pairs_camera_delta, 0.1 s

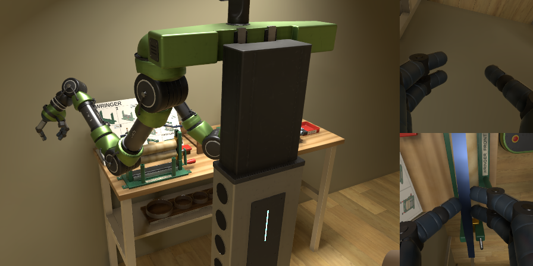R -204 -37 1550, -7 92 38, 46 37 -81, 7, tips 0 -13 145, 12 11 146, -12 11 146. L -602 13 1477, -29 78 55, -80 12 -59, 41, tips 0 29 146, 12 -29 147, -12 -29 147. Base. Camera 840, 1 -92 -40

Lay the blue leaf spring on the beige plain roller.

R: position x=+0 y=+7 z=+2 rotation rx=+0.1 ry=-0.1 rz=+0.1 grip=-7 thumb thumb_x=+0 thumb_y=+10 thumb_z=-4 index index_x=+0 index_y=-8 index_z=-3 middle middle_x=+0 middle_y=-8 middle_z=-3 | L: position x=+0 y=+0 z=+0 grip=+1 index index_x=+0 index_y=+0 index_z=+0 middle middle_x=+0 middle_y=+0 middle_z=+0 | base forward=+0 left=+0 turn_left=+0.0
